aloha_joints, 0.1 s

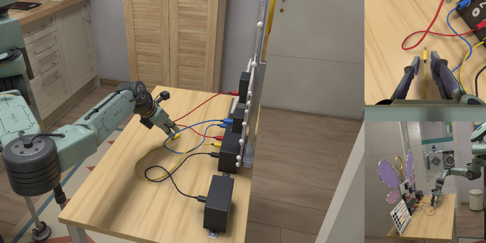R joints 35 90 -94 134 68 -56 -146, 566 318 56, 19 56 -81, 95 -32 0, 26. Torso joints 617. Base. Camera 1003 -451 675, -37 74 -55, 89 45 1
[0.617, 1.573, -1.638, 2.340, 1.192, -0.971, -2.554, 0.22, 0.617, 0.000, 0.000, 0.000]

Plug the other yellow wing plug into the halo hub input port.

[0.565, 1.547, -1.677, 2.297, 1.144, -0.973, -2.528, 0.22, 0.617, 0.000, 0.000, 0.000]
